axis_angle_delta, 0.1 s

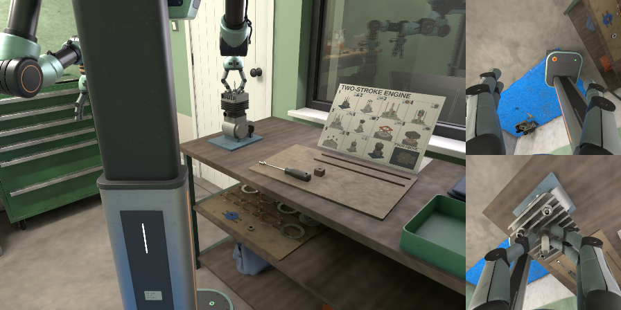R 635 -222 253, 0 0 -100, 12 -99 0, 22, tips 0 -20 145, 12 20 146, -12 19 146. L 277 251 241, 0 0 -100, 0 -100 0, 126, tips 0 75 145, 12 -74 147, -12 -74 147. Base. Camera -784 -250 540, 92 3 -40, 2 -100 -2

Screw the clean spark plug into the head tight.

right position: -0.1 0.0 0.6; gripper: 2.4; thumb: 0.0 -0.3 0.0; index: 0.0 0.2 0.0; middle: 0.0 0.3 0.0
left position: 0.0 0.0 0.0; rotation: -0.91 0.06 -0.40 0.1
base: 0.0 0.0 0.0
